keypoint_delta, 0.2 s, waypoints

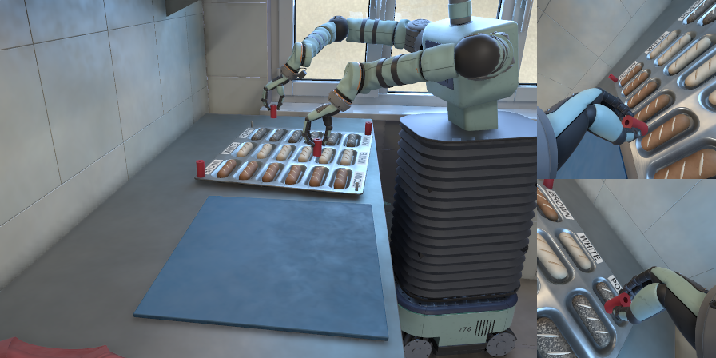R 13 389 1583, 0 100 0, -100 0 3, 17, tips 13 24 104, 18 54 105, 4 52 105. L 128 390 1189, 0 100 1, 99 0 -11, 16, tips 13 -23 105, 17 -52 105, 3 -51 106. Base. Camera 1270, 0 39 92, 100 1 0

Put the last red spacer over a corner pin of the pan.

R470501541485499499515499500t500506499i500497499m500497499 L535500466486501501516501499t500493499i500504499m500503499 B500500500
